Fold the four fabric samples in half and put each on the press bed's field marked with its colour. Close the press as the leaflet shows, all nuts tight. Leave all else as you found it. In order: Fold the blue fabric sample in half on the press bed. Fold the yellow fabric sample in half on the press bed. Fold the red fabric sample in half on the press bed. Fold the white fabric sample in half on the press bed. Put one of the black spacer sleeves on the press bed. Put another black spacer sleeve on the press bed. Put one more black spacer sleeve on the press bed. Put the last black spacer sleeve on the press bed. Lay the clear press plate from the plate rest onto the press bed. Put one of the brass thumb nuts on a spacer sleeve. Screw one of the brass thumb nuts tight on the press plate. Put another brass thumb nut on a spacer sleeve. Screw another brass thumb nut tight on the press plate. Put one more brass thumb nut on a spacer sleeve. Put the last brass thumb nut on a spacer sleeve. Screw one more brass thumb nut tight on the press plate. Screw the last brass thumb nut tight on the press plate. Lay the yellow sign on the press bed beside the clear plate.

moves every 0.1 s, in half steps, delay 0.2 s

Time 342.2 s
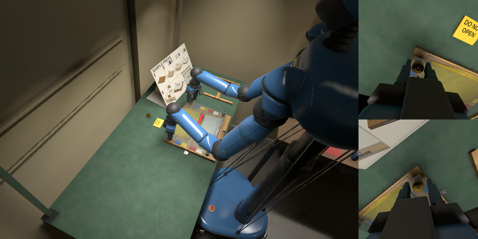C549 R540760520501600500579500562045e608700479 L505760441500600500518500598046e564711387

hold
R500484500 L502482499
R500466500 L500466500
R503454503503498503500 L498456501503506503500
R506450508506496508500 L497452505505512506500
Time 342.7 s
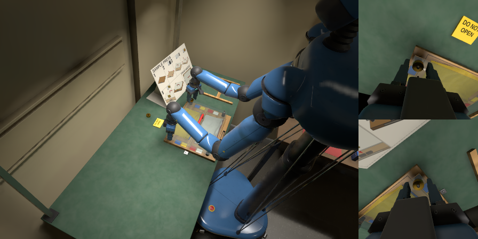C549 R540756520501600500579500562045e608700479 L505757441500600500518500598046e564711388

R516452516510494512500 L493454514506518511500
R526456528513492515500 L488460523509524514500
R536464538514492514500 L487468529507528512500
R543470542513494513500 L488472536506530511500
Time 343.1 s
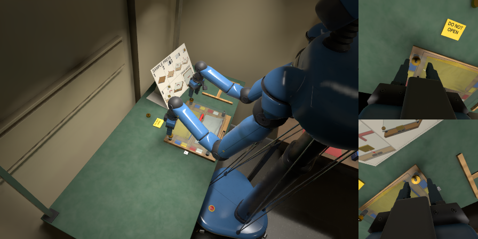C549 R543746523491599507576502565045e614703478 L503747444493600506531497595046e564711388

R547474544512496511500 L492476543505530509500
R551474549513496510500 L495478548504532507500
R555476551513496510500 L499478555504532507500
R558480551513496510500 L502480558504530507500
